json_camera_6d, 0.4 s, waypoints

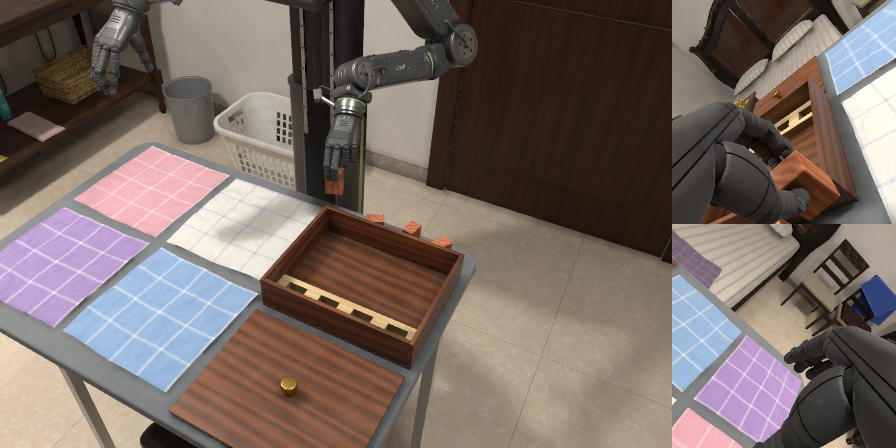R -375 -267 1083, 0 75 66, -49 58 -65, 81, tips 13 -10 103, 18 89 104, 3 90 105, -11 90 102, -24 88 86. L -3 -103 1205, -5 89 45, 23 -43 87, 20, tips 13 -23 104, 20 -56 105, 5 -55 105, -9 -35 47, -18 -35 43. Base. Camera 848, 0 -75 -66
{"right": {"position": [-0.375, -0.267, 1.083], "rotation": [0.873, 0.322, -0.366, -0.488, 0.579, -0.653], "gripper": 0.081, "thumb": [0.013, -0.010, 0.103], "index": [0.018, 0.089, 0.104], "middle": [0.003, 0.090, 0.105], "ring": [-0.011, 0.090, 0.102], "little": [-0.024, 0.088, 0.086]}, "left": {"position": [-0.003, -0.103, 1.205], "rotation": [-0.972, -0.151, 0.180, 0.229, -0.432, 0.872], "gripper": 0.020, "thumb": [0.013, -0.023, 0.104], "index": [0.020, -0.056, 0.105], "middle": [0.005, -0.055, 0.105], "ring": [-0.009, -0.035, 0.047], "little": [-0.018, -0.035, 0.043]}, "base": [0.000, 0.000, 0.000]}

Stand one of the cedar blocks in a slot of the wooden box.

{"right": {"position": [-0.375, -0.267, 1.083], "rotation": [0.873, 0.322, -0.366, -0.488, 0.580, -0.653], "gripper": 0.081, "thumb": [0.013, -0.010, 0.103], "index": [0.018, 0.089, 0.104], "middle": [0.003, 0.090, 0.105], "ring": [-0.011, 0.090, 0.102], "little": [-0.024, 0.088, 0.086]}, "left": {"position": [-0.044, -0.015, 1.089], "rotation": [-0.907, -0.276, 0.320, 0.412, -0.415, 0.811], "gripper": 0.005, "thumb": [0.014, -0.036, 0.101], "index": [0.019, -0.049, 0.103], "middle": [0.005, -0.049, 0.102], "ring": [-0.009, -0.035, 0.047], "little": [-0.018, -0.034, 0.044]}, "base": [0.000, 0.000, 0.000]}
